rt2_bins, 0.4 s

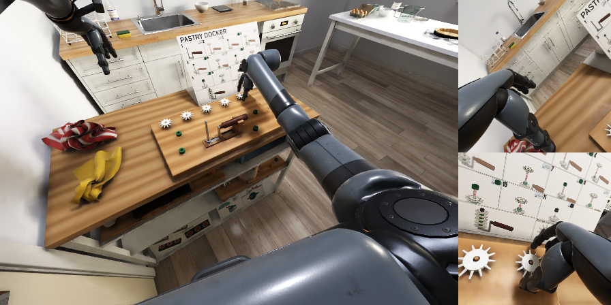R 788 -306 61, 2 25 -97, 98 -18 -3, 37, tips 17 10 124, 27 83 125, 6 43 75, -13 40 67. L 771 173 280, 0 0 -100, -100 0 0, 96, tips 17 13 122, 29 -106 123, 6 -107 125, -18 -107 121. Camera 122 -23 523, 58 -19 -79, -31 -95 0

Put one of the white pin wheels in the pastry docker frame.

0 129 127 113 128 128 128 156 128 128 128 128 128 128 128 128 128 128 128 128 128 128 128 128 128 128 0 128 128 128 128 128 128 128 128 128 128 128 128
